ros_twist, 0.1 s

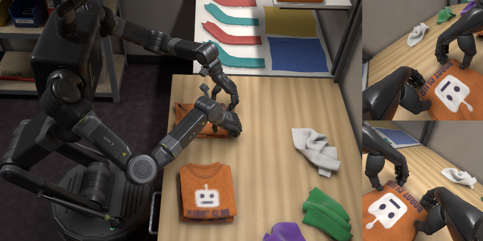R 557 -60 829, -14 20 -97, 96 28 -8, 46, tips 15 16 124, 21 77 125, 4 77 125, -13 78 122, -27 80 109. L 553 63 830, -14 -21 -97, -96 28 8, 46, tips 15 -16 124, 21 -77 125, 4 -77 125, -13 -78 122, -27 -80 109. Base. Camera 447 -1111 2009, -3 68 -74, 100 5 0

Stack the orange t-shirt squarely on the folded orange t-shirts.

right_twist: {linear: {x: -0.004, y: 0.005, z: -0.017}, angular: {x: 0.00, y: 0.00, z: 0.00}}
right_gripper: {position: 0.046}
right_thumb: {thumb_x: 0.000, thumb_y: 0.000, thumb_z: 0.000}
right_index: {index_x: 0.000, index_y: 0.000, index_z: 0.000}
right_middle: {middle_x: 0.000, middle_y: 0.000, middle_z: 0.000}
right_ring: {ring_x: 0.000, ring_y: 0.000, ring_z: 0.000}
right_little: {little_x: 0.000, little_y: 0.000, little_z: 0.000}
left_twist: {linear: {x: 0.002, y: -0.003, z: -0.014}, angular: {x: 0.00, y: 0.00, z: 0.00}}
left_gripper: {position: 0.046}
left_thumb: {thumb_x: 0.000, thumb_y: 0.000, thumb_z: 0.000}
left_index: {index_x: 0.000, index_y: 0.000, index_z: 0.000}
left_middle: {middle_x: 0.000, middle_y: 0.000, middle_z: 0.000}
left_ring: {ring_x: 0.000, ring_y: 0.000, ring_z: 0.000}
left_little: {little_x: 0.000, little_y: 0.000, little_z: 0.000}
cmd_vel: {linear: {x: 0.000, y: 0.000}, angular: {z: 0.00}}
